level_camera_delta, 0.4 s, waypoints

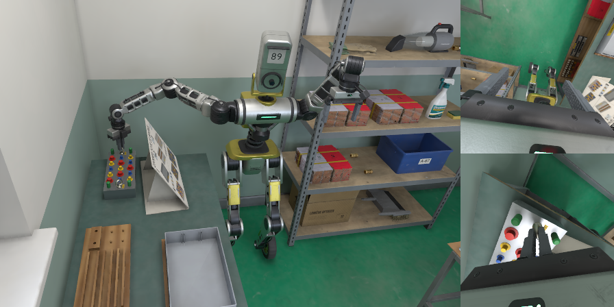R -502 1015 1518, 0 100 0, 59 0 81, 8. L 457 592 1167, 0 100 0, -98 0 -20, 110. Base. Camera 1109, 4 56 83, 100 -7 0

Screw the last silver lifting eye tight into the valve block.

R501499499500598500492 L501500500 B500500500
